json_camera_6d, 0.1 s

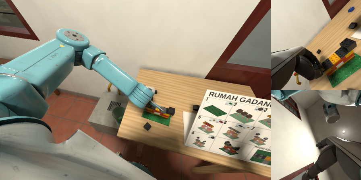R 356 43 167, 24 -94 26, -68 -35 -64, 96, tips 15 -12 123, 21 106 124, 4 106 125. L 69 66 571, 0 62 78, -33 74 -59, 26, tips 15 -27 124, 21 -68 125, 4 -69 125. Base. Head 29 52. Camera 588, 0 -62 -78
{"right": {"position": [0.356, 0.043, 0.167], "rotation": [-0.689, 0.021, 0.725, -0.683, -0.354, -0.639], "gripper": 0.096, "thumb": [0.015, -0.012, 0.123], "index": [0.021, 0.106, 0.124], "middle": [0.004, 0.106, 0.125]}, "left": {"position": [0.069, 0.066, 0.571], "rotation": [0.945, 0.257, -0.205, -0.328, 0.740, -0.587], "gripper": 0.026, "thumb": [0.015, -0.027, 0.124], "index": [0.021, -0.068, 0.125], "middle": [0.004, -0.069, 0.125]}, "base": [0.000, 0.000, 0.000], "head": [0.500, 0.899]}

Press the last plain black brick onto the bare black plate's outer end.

{"right": {"position": [0.356, 0.043, 0.167], "rotation": [-0.689, 0.021, 0.725, -0.683, -0.354, -0.639], "gripper": 0.096, "thumb": [0.015, -0.012, 0.123], "index": [0.021, 0.106, 0.124], "middle": [0.004, 0.106, 0.125]}, "left": {"position": [0.069, 0.070, 0.577], "rotation": [0.944, 0.257, -0.205, -0.329, 0.740, -0.586], "gripper": 0.011, "thumb": [0.018, -0.051, 0.116], "index": [0.020, -0.052, 0.120], "middle": [0.004, -0.062, 0.123]}, "base": [0.000, 0.000, 0.000], "head": [0.500, 0.899]}
